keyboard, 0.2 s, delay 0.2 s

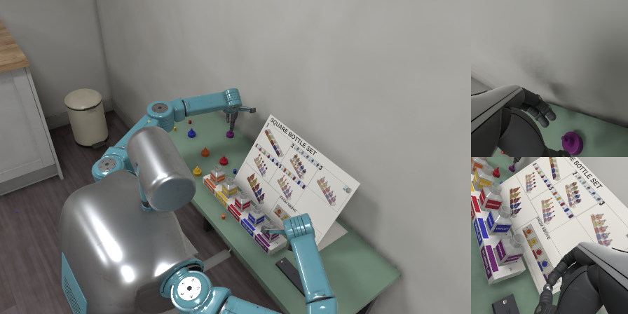R 235 976 728, 0 100 0, 40 0 92, 2, tips 18 34 106, 18 58 108, 6 44 65. L 41 1027 1378, 0 100 -1, 10 -1 -99, 47, tips 15 -16 124, 23 -78 125, 6 -78 125. Base. Camera 1092, 4 66 75, 100 -6 0

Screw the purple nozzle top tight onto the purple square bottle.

R> a18 f2 w29 x2 L> x1
